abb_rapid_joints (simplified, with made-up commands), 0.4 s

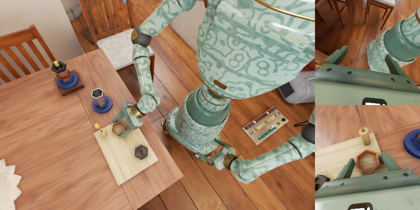R joints 35 35 -71 87 8 -79 -59, 527 -268 766, 73 -32 -60, -40 -92 0, 80. L joints 15 32 -42 78 110 -77 101, 308 127 701, -21 -74 -64, -96 27 0, 110. Torso joints 362. Base. Camera 666 28 1544, -40 -26 -88, -62 78 5
T_ROB_R: MoveAbsJ [35.4,35.1,-70.7,87.3,7.5,-79.4,-59.0], v10, fine, tool0;
T_ROB_R: g_MoveTo 79.6;
T_ROB_L: MoveAbsJ [14.8,31.8,-41.7,77.8,109.5,-77.1,100.7], v10, fine, tool0;
T_ROB_L: g_MoveTo 110.0;
Set_torso [361.7];
Set_base [0.0,0.0,0.0];

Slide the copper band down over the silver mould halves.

T_ROB_R: MoveAbsJ [35.4,35.1,-70.7,87.2,7.6,-79.1,-59.1], v10, fine, tool0;
T_ROB_R: g_MoveTo 48.3;
T_ROB_L: MoveAbsJ [14.8,31.7,-41.7,77.7,109.6,-77.2,100.6], v10, fine, tool0;
Set_base [0.0,-0.2,0.0];
